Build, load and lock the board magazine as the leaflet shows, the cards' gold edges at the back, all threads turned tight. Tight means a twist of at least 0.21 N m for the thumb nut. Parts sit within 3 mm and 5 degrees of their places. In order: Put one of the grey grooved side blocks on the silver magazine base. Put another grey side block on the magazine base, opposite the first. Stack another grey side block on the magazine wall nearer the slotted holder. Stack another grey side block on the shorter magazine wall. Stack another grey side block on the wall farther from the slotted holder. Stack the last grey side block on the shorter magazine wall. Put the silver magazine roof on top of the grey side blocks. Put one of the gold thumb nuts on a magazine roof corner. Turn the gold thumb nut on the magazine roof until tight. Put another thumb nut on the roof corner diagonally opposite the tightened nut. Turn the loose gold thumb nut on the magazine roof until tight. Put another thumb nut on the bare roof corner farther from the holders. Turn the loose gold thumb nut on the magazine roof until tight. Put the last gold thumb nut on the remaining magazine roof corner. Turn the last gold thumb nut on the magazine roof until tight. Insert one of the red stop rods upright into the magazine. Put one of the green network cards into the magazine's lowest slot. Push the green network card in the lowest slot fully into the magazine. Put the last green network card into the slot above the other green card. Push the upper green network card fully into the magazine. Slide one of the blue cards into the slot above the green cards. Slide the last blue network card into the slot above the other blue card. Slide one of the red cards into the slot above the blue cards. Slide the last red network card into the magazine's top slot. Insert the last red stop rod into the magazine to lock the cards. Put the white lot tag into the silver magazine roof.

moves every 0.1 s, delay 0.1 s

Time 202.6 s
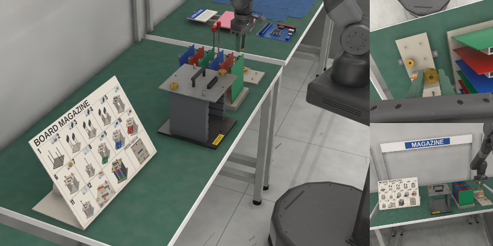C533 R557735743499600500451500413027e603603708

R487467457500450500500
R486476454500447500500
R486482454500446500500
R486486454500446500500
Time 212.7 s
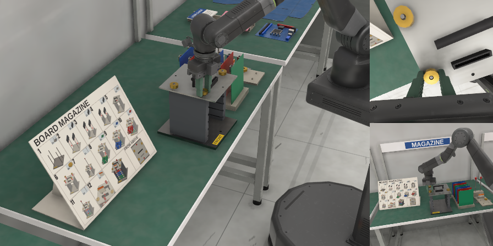C533 R516724633500600500577500563028e592615655

R501499501500559500500
R501499501500559500500
R501499501499559500500
R501499501499559501500
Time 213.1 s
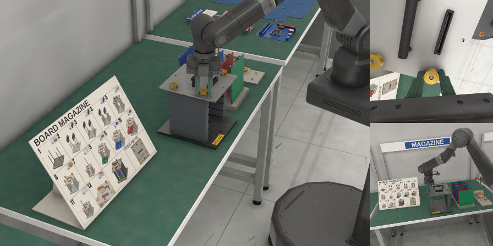C533 R516724633500600500598500479028e592615655

R501499501500559500500
R501499501500559500500
R501499501500558500500
R501499501500558500500
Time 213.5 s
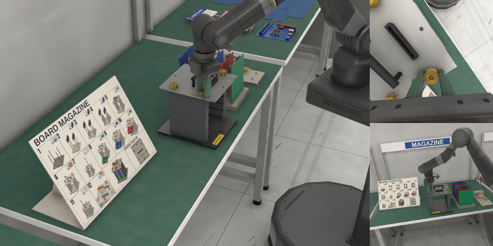C533 R516724633499600500544500410028e592615655

R501499501500559500500
R501499501499559500500
R501499501499559500500
R501499501500559500500
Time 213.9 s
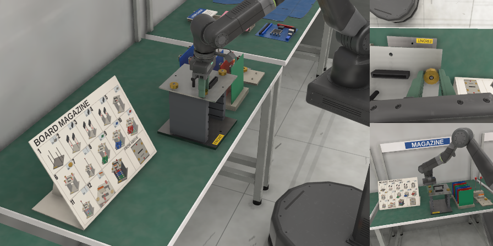C533 R516724633500600500457500410028e592615655

R501499501500559500500
R501499501500559500500
R501499501500559500500
R501499501500555501500
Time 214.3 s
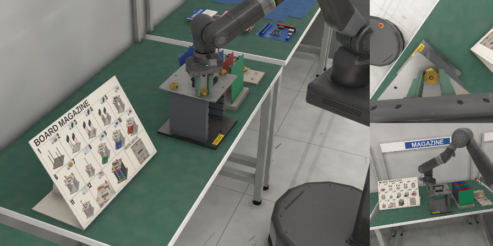C533 R516725633500600500403500478028e591615655

R501499501500534501500
hold
hold
R501498501500500500500
